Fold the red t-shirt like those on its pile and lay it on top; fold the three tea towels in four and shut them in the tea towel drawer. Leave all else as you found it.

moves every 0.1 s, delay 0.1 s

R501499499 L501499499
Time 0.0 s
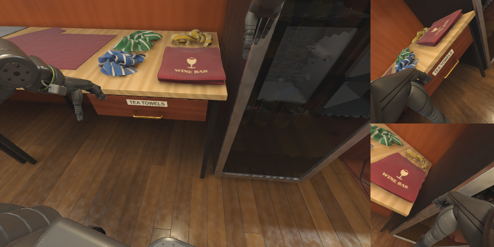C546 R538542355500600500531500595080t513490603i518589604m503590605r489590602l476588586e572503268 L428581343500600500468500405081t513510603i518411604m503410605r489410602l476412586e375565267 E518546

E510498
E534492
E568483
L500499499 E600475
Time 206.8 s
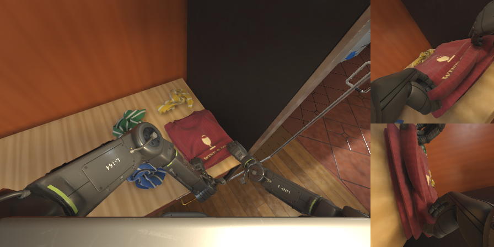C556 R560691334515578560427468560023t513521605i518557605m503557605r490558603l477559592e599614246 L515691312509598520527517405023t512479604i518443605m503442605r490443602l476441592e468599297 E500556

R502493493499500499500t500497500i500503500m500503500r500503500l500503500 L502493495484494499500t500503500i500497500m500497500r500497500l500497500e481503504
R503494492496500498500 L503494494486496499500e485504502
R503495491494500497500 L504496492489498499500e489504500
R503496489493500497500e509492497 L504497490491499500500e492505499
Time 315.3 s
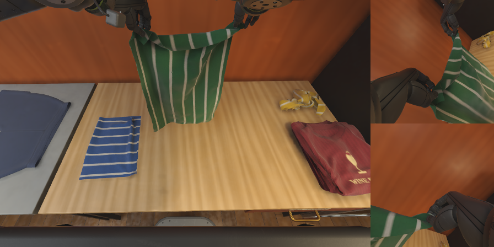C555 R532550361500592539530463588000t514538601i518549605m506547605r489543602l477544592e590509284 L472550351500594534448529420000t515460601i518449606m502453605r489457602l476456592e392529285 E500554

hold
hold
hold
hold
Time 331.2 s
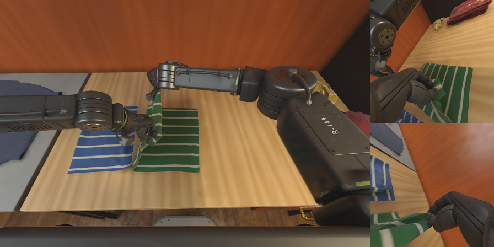C555 R471614374500595532440474576000t515539601i518548605m508547606r489542602l477543592e553565313 L469615313500599484439488422000t520456600i518447607m505454605r489458602l476457592e383554281 E500554

R528515498497509503500 L526514498504491501500e524510528
R528516498497509502500 L527515497504491501500e527511529
R528517499497508502500 L527515497504491501500
R528518499497508502500e517508496 L526516497504491501500
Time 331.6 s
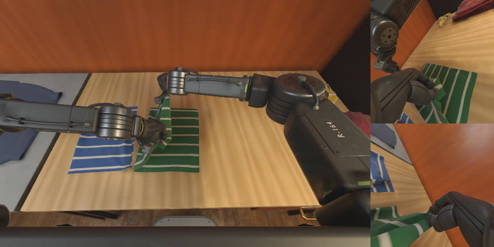C555 R479620374500596529448475582000t515539601i518548605m508547606r489542602l477543592e560569312 L477621313500599488448490415000t520456600i518447607m505454605r489458602l476457592e390558290 E500554

R528517499496509502500 L526516498503491501500
R528518498496509502500 L525517498503491501500
R528519498496509502500 L525518498503491501500
R528520499496509502500 L524518497503491500500e534514520
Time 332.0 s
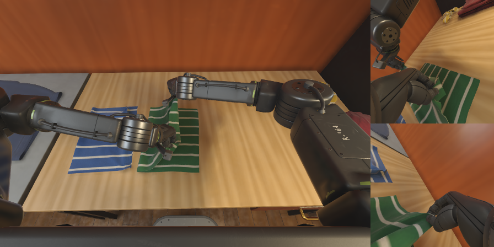C555 R488625374500597525457477587000t515539601i518548605m508547606r489542602l477543592e565572311 L485626313500600491456492410000t520456600i518447607m505454605r489458602l476457592e399563298 E500554

R527521499496509502500 L524519497502491500500e536509520
R526521499497509502500 L523520497502491500500e538503520
R525521499497510502500 L522521497503490501500e540502520
R524522499497510502500 L522521498503490501500e541502518
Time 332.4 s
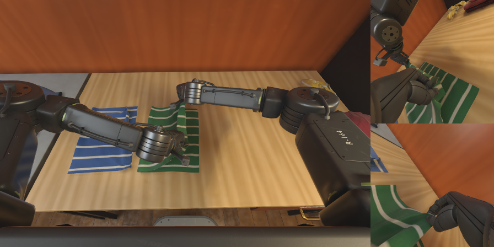C555 R496632374500598521466480592000t515539601i518548605m508547606r489542602l477543592e570576309 L493632312501600494466494406000t520456600i518447607m505455605r489458602l476457592e410567304 E500554

R524522498496510502500 L522522498503489501500e543504516
R523523498496510502500 L521523498504489500500e542506513
R519523499497511502500 L518523497504490500500e542503511
R514523499497510502500 L513522498504490500500r500501500e540499509
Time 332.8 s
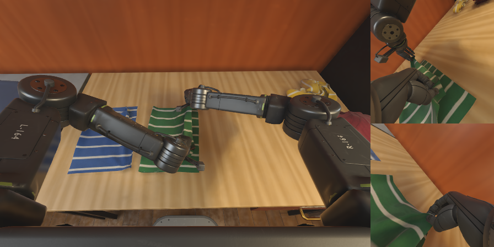C555 R504640373500599517477483596000t515539601i518548605m508547606r489542602l477543592e573579307 L499640312500600497477497403000t520456600i518447607m505455605r489458602l476457592e424569310 E500554

R508521499498508501500 L507521498502492500500e530499506
R503519499499506501500 L503519499501494500500e520502503
R500517499500505500500 L500517499501496500500
R498515499 L498515499500497500500
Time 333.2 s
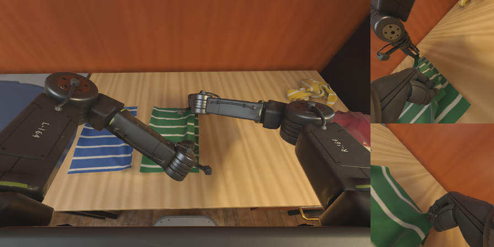C555 R506647373500599515486485598000t515539601i518549605m508547606r489542602l477543592e572583306 L502647312500600500486500401000t520456600i518447607m505455605r489459602l476457592e434569312 E500554

R497512499500503500500 L497512499500497500500
R497509499 L497510499
R497507499 L497507499
R498505499 L498505499
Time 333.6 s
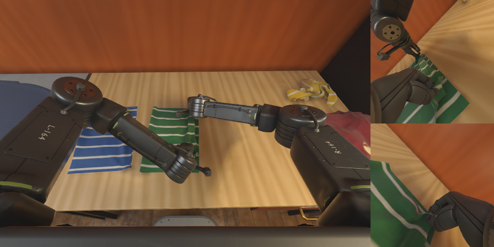C555 R506651373500599515489485598000t515539601i518549605m508547606r489542602l477543592e569586305 L501651312500600500488500401000t520456600i518447607m505455605r489459602l476457592e435572311 E500554

L499502499501499500500
L499501499
hold
hold
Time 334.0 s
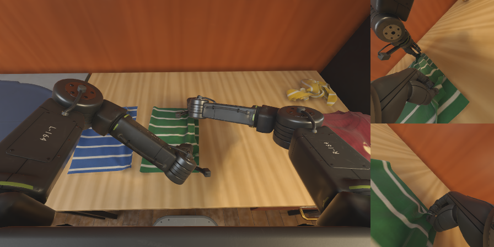C555 R505652373500599515489485598000t515539601i518549605m508547606r489542602l477543592e569587305 L501652312500600500489500401000t520456600i518447607m505455605r489459602l476457592e435573311 E500554

hold
Rt503529481i498478489m496488493l500501500 Lt499475482i498527487m499510494r500499500l500499500
Rt500515493i498487495m496493496r500504500l500504500 Lt496490494i499518493m499504497r500495501l500496500
Rt499496501i499498499m498500498r500507500l501505500 Lt493509503i500507498m499497500r500492500l500492500
Rt499489503i501501500m500503500r500507500l500507500 Lt492516504i500503499m499495500r501492500
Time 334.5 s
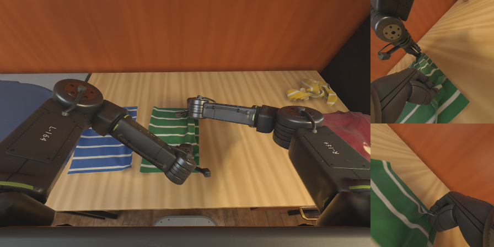C555 R505652373500599515489485598000t514539602i517550606m503548606r489544602l477545592e569587305 L501652312500600500489500401000t520456600i518447606m504455605r489456602l476455592e435573311 E500554

Rt499488503r500506500 Lt491517504m499495500l500495500
Rt499490502m499502500l500505500 Lt493514502i500501499r500497500l500497500
Rt500497501i500501500 Lt498505501
Lt501500500i500499500
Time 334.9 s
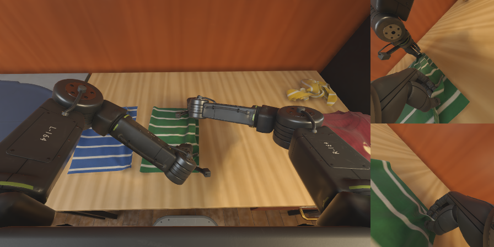C555 R505652373500599515489485598011t513527605i518550606m503550605r489551602l477552592e569587305 L501652312500600500489500401012t511474605i518450605m503449605r490450602l476448592e435573311 E500554

Rt500499500i500503500m500502500r500503500l500503500 Lt501500500i500497500m500498500r500497500l500497500
Lt501500500
Ri500502500
Rm500501500
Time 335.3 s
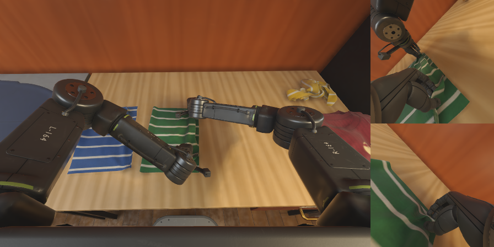C555 R505652373500599515489485598014t513526605i518553605m503552605r489553602l477555592e569587305 L501652312500600500489500401014t512474605i518448605m503447605r489447602l476445592e435573311 E500554

Rt500498500i500502500m500503500r500502500l500502500 Lt500502500i500497500m500497500r500498500l501498500
Lr500498500
Ri500502500 Ll500498500
hold
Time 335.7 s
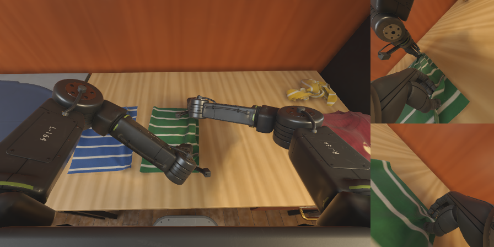C555 R505652373500599515489485598018t513524605i518555605m503555605r489555602l477557592e569587305 L501652312500600500489500401018t512476605i518445605m503445605r489445602l477443592e435573311 E500554

Rt500497500i500503500m500503500r500503500l500503500 Lt500503500i500497500m500498500r500497500l500497500
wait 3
L500499499
R500498499 L501499499
R500497500 L501498498e505494502
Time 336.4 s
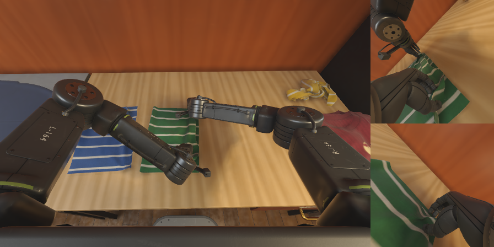C555 R505652373500599515489485598024t512521605i518558605m503558605r489558602l477560592e569587305 L501652312500600500489500401024t512479605i518442605m503443605r489442602l477440592e435573311 E500554

R500496500 L502496496e507491503
R501494501l500501500 L503494495t501501500m500499500e510487504
R501492501 L503492495e511485504
R502489502t500499500i500501500r500501500 L503489495r500499500l500499500e510483504
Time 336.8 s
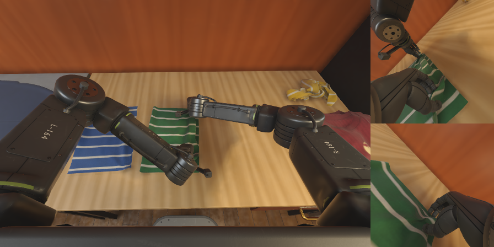C555 R505651374500599515489485598024t512521605i518558605m503558605r489558602l477560592e569586305 L501651311501600501489501401024t512479605i518442605m503442605r489442602l477440592e437571312 E500554

R502485502 L502486496e508480504
R504482501t500498500i500501500m500501500l500501500 L501482497500501500500t500501500i500499500m500499500r500499500l500498500e503480503
R505478500t500499500i500501500 L500479499499503501500r500499500l500499500e500478502
R508475499500501500500t500498500i500502500m500502500r500501500l500502500 L497475503500505501500t500502500i500498500m500498500r500498500l500498500e492476501
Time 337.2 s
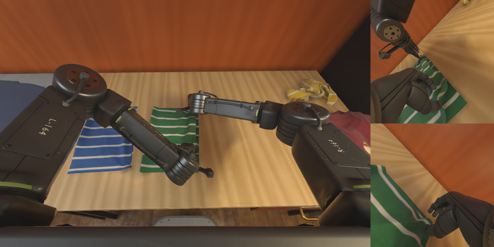C555 R506646375500599515490485598026t512520605i518559606m503558605r489559602l477561592e570584306 L502646310501600501489501401026t513480605i518442605m503441605r489441602l477439592e440565313 E500554

R510471497 L494471508500508500500r500499500l500499500e483471500
R515467496t500498500m500502500r500502500l500502500 L490468513500509500500t500502500i500498500r500498500l500498500e476467497
R518464495i500501500 L486465518500510500500r500499500e469461495
R521463495t500498500i500501500m500502500r500502500l500502500 L484463522500510500500t500502500i500498500m500498500r500498500
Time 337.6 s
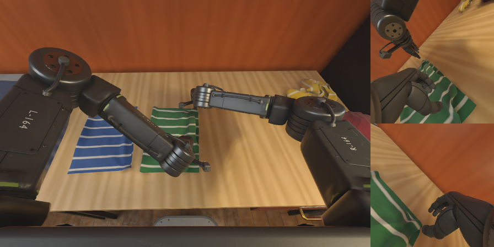C555 R510637374500599515490485598030t512518605i518560606m503560605r489561602l477563592e575580306 L500637313500600500481500402029t513482605i518440605m503440605r489439602l477437592e436557313 E500554

R524462494i500501500l500501500 L482462525500510500500r500499500l500499500
R525461494i500502500r500502500l500501500 L482462527500510500500t500502500r500499500l500498500
R526462494500500501500e527478493 L482462528500510500500r500499500l500499500
R527463494 L482463529501511501500
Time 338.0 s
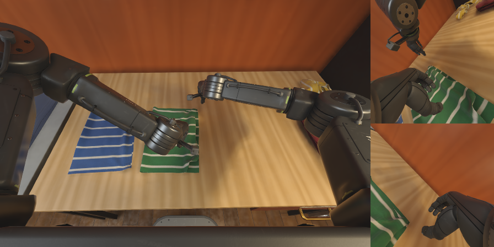C555 R517626373500599515490485598033t512517605i518562606m503562605r489563602l477564592e583574304 L495626321500600500470500405033t513484605i518438605m503438605r489438602l477436592e425544310 E500554

R529465494 L482463530502512501500e473468480
R530465494 L483464532503513501500e474471480
R532466494 L483465534504514500500e473479480
R534466494 L482467536505514500500e473487481
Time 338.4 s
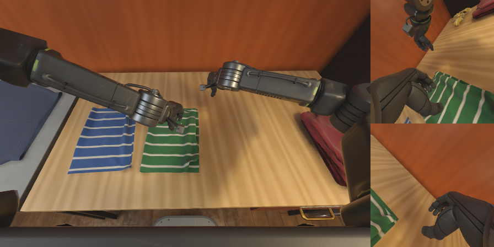C555 R527614371499599515491485598033t512517605i518563606m503562605r489563602l477564592e592567301 L489614331499600502457501410034t513484605i518438605m503438605r489437602l477436592e415533304 E500554

R535468493 L482467537505514500500e476489482
R534470494 L482469537505513500500e481496486
R532473494 L484473534504512500500e485497489
R528477495 L486477530503510500500
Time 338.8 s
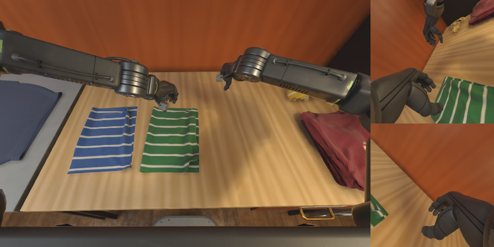C555 R538604369499599515490485598033t512517605i518563606m503562605r489563602l477564592e601561295 L484604343499600506444505417034t513484605i518438605m503438605r489437602l477436592e407529298 E500554

R524481496 L489481525503509500500
R518485496 L491485520e495501497
R513490497 L494489514502504500500e494507499
R508493498 L496494508501503500500e496508501
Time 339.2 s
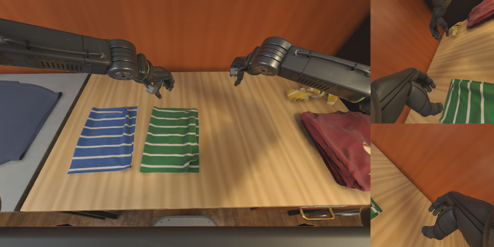C555 R545598368499599515491485598033t512517605i518563606m503562605r489563602l477564592e606558290 L480598352500600509437507423034t513484605i518438605m503438605r489437602l477436592e404528296 E500554

Le498506501
hold
L499499499
hold
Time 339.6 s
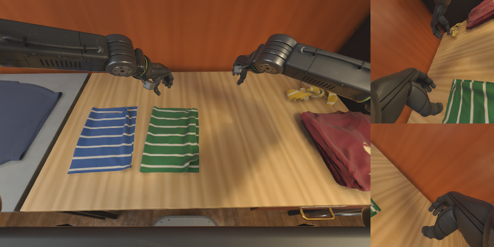C555 R547597368499599515491485598033t512517605i518563606m503562605r489563602l477564592e607557289 L479597353500600509435507424034t513484605i518438605m503438605r489437602l477436592e403530295 E500554

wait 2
R500502499 L500502499
R500508499e499509502 L500508499e501509501
R500518499e499518502 L500518499e501519501
R500526499e499527502 L500526499e501527501
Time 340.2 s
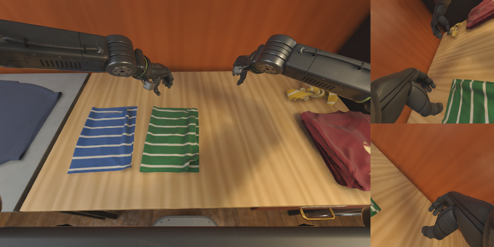C555 R547597368499599515491485598033t512517605i518563606m503562605r489563602l477564592e607557289 L479597353500600509435507424034t513484605i518438605m503438605r489437602l477436592e403530296 E500554

R499531499e499531501 L500531499e501531502
R499532499e499530501 L500532499e501531502
R499528498e499528501 L500528498e501529501
R500519498e499522501 L500519498e501522500
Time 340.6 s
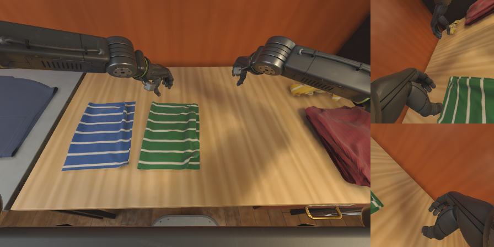C555 R547598368499599515491485598033t512517605i518563606m503562605r489563602l477564592e607557289 L479598353500600509435507424034t513484605i518438605m503438605r489437602l477436592e403530296 E500554

hold
hold
hold
hold
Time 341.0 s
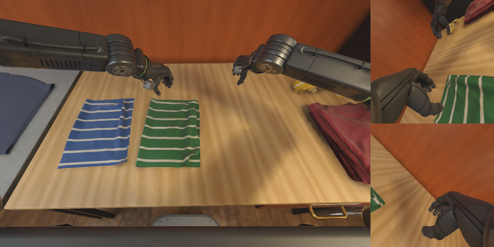C555 R547597368499599515491485598033t512517605i518563606m503562605r489563602l477564592e607557289 L479597353500600510435507424034t513484605i518438605m503438605r489437602l477436592e403530296 E500554

hold
B500494500
L499500499 B501484500
B501473500
B501462500
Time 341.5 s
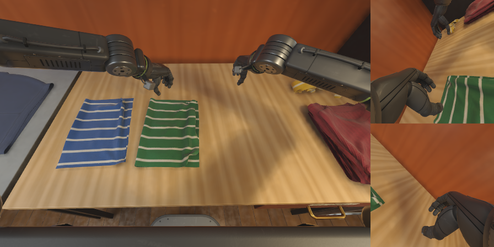C555 R547597368500599515491485598033t512517605i518563606m503562605r489563602l477564592e609557289 L480597353501600509435508424034t513484605i518438605m503438605r489437602l477436592e405530296 E500554

B502453500
B502446500
B502441500
B502438500
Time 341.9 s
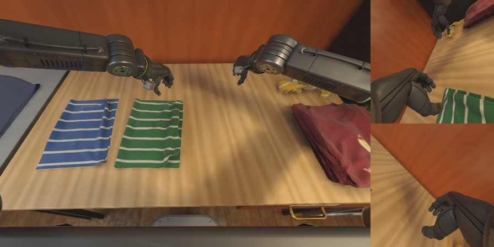C555 R547597368499599515491485598033t512517605i518563606m503562605r489563602l477564592e608558289 L480597353500600509435507424034t513484605i518438605m503438605r489437602l477436592e403530296 E500554

B502437500
B502438500
B502441500
B502446500
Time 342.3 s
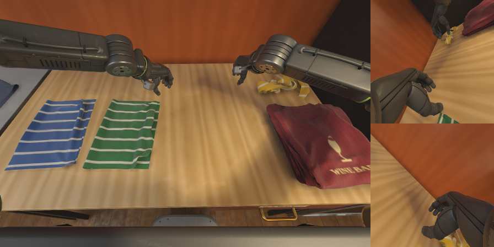C555 R547597368499599515491485598033t512517605i518563606m503562605r489563602l477564592e607557289 L479597353500600509435507424034t513484605i518438605m503438605r489437602l477436592e402530296 E500554

B502453500
R497499499 B502462501
B501472501
B501483500
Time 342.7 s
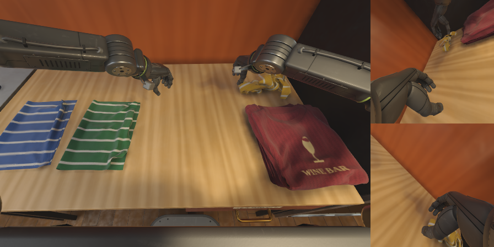C555 R546597368499599515491485598033t512517605i518563606m503562605r489563602l477564592e606557289 L479597353500600509435507424034t513484605i518438605m503438605r489437602l477436592e401530295 E500554

hold
hold
R498499499 B500500500
R502499500
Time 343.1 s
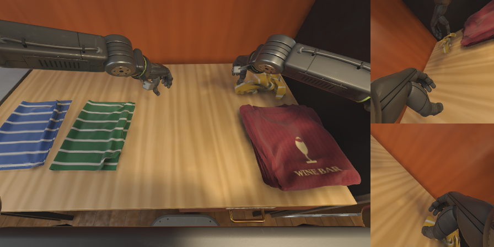C555 R546597368499599515491485598033t512517605i518563606m503562605r489563602l477564592e607557289 L479597353500600509435507424034t513484605i518438605m503438605r489437602l477436592e402530295 E500554

R506500501500501500500
R509500502500502500500
R511500504500503499500i500499500r500499500
R516500507499504498500
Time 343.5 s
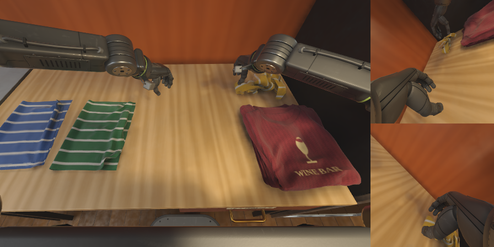C555 R547597369499599515491485598033t512517605i518563606m503562605r489563602l477564592e607558289 L479597353500600509435507424034t513484605i518438605m503438605r489437602l477436592e402530296 E500554

R521500509499505498500t501500500m500499500l500499500
R527501511499506498500
R531502513499507498500t500502500i500499500m501500500r500499500
R534504514499508497500t500501500m500499500
